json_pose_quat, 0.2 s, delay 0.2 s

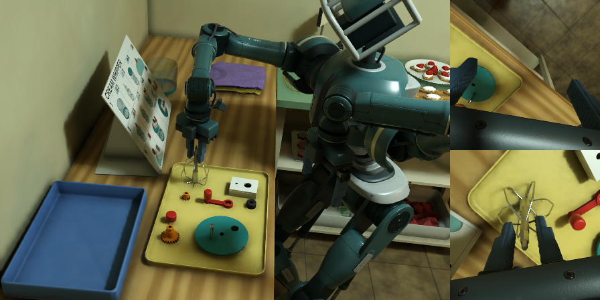R 479 -84 962, 1 0 -100, -53 85 0, 25. L 317 270 1090, 0 0 -100, 0 100 0, 110. Base. Camera 888 940 1758, -36 -74 -57, -92 39 7
{"right": {"position": [0.479, -0.084, 0.962], "rotation": [0.004, -0.275, 0.961, -0.001], "gripper": 0.025}, "left": {"position": [0.317, 0.270, 1.090], "rotation": [0.000, 0.000, 1.000, 0.000], "gripper": 0.110}, "base": [0.000, 0.000, 0.000]}

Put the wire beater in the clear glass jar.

{"right": {"position": [0.478, -0.084, 0.962], "gripper": 0.002}, "left": {"position": [0.317, 0.270, 1.089]}}
